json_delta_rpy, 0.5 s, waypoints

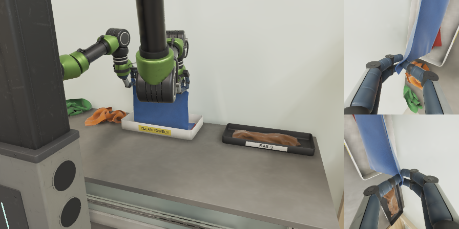R 610 -117 225, 71 0 -70, 70 0 71, 0, tips 0 -7 143, 12 6 145, -12 5 145. L 610 123 225, 71 0 -70, -70 0 -71, 0, tips 0 5 143, 12 -6 145, -12 -6 145. Base. Camera -494 -514 566, 86 35 -37, 38 -93 0

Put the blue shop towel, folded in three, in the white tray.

{"right": {"position": {"x": 103.6, "y": 0.6, "z": -94.4}, "rotation": {"roll": 0.3, "pitch": 7.3, "yaw": -0.1}, "thumb": {"thumb_x": 0.0, "thumb_y": 9.7, "thumb_z": -4.9}, "index": {"index_x": 0.0, "index_y": -5.8, "index_z": -2.1}, "middle": {"middle_x": 0.0, "middle_y": -7.8, "middle_z": -3.3}}, "left": {"position": {"x": 103.5, "y": 0.2, "z": -93.8}, "rotation": {"roll": 0.0, "pitch": 7.3, "yaw": 0.1}, "thumb": {"thumb_x": 0.0, "thumb_y": -9.3, "thumb_z": -4.7}, "index": {"index_x": 0.0, "index_y": 8.4, "index_z": -3.7}, "middle": {"middle_x": 0.0, "middle_y": 7.3, "middle_z": -3.2}}, "base": {"forward": 0.2, "left": -0.1, "turn_left": 0.0}}
